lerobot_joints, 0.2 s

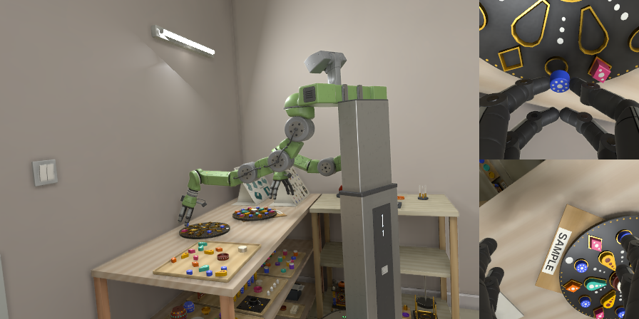R joints -19 -9 70 51 120 147 49, 495 -55 118, 0 0 -100, 0 100 0, 126, tips 18 -74 147, 18 74 147, -18 74 147, -18 -74 147. L joints 27 35 25 34 16 -87 -40, 648 526 57, 23 29 -93, -77 64 1, 17, tips 18 17 147, 18 -16 147, -18 -7 144, -18 9 144. Torso joints 697. Base. Camera -940 1307 497, 80 -60 -7, -60 -80 -7
{"right_j1.pos": -18.9, "right_j2.pos": -8.6, "right_j3.pos": 70.1, "right_j4.pos": 50.9, "right_j5.pos": 120.4, "right_j6.pos": 147.2, "right_j7.pos": 49.4, "right_grip.pos": 100, "right_thumb_x.pos": 18.4, "right_thumb_y.pos": -73.8, "right_thumb_z.pos": 146.7, "right_index_x.pos": 18.4, "right_index_y.pos": 73.6, "right_index_z.pos": 146.7, "right_middle_x.pos": -18.4, "right_middle_y.pos": 73.6, "right_middle_z.pos": 146.7, "right_ring_x.pos": -18.4, "right_ring_y.pos": -73.6, "right_ring_z.pos": 146.7, "left_j1.pos": 26.7, "left_j2.pos": 35.1, "left_j3.pos": 24.5, "left_j4.pos": 33.6, "left_j5.pos": 16.0, "left_j6.pos": -87.0, "left_j7.pos": -40.0, "left_grip.pos": 14, "left_thumb_x.pos": 18.4, "left_thumb_y.pos": 16.9, "left_thumb_z.pos": 146.5, "left_index_x.pos": 18.4, "left_index_y.pos": -16.2, "left_index_z.pos": 146.7, "left_middle_x.pos": -18.4, "left_middle_y.pos": -6.9, "left_middle_z.pos": 143.7, "left_ring_x.pos": -18.4, "left_ring_y.pos": 8.5, "left_ring_z.pos": 144.1, "t1.pos": 696.5, "forward.pos": 0.0, "left.pos": 0.0, "turn_left.pos": 0.0}

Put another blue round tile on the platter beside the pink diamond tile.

{"right_j1.pos": -18.9, "right_j2.pos": -8.7, "right_j3.pos": 70.2, "right_j4.pos": 50.9, "right_j5.pos": 120.4, "right_j6.pos": 147.3, "right_j7.pos": 49.3, "right_grip.pos": 100, "right_thumb_x.pos": 18.4, "right_thumb_y.pos": -73.8, "right_thumb_z.pos": 146.7, "right_index_x.pos": 18.4, "right_index_y.pos": 73.6, "right_index_z.pos": 146.7, "right_middle_x.pos": -18.4, "right_middle_y.pos": 73.6, "right_middle_z.pos": 146.7, "right_ring_x.pos": -18.4, "right_ring_y.pos": -73.6, "right_ring_z.pos": 146.7, "left_j1.pos": 26.6, "left_j2.pos": 34.5, "left_j3.pos": 24.7, "left_j4.pos": 34.1, "left_j5.pos": 16.3, "left_j6.pos": -86.4, "left_j7.pos": -40.6, "left_grip.pos": 2, "left_thumb_x.pos": 18.4, "left_thumb_y.pos": 11.9, "left_thumb_z.pos": 145.5, "left_index_x.pos": 18.4, "left_index_y.pos": -9.3, "left_index_z.pos": 144.7, "left_middle_x.pos": -18.4, "left_middle_y.pos": -9.9, "left_middle_z.pos": 144.7, "left_ring_x.pos": -18.4, "left_ring_y.pos": 11.5, "left_ring_z.pos": 145.1, "t1.pos": 696.5, "forward.pos": -0.2, "left.pos": -0.1, "turn_left.pos": 0.0}
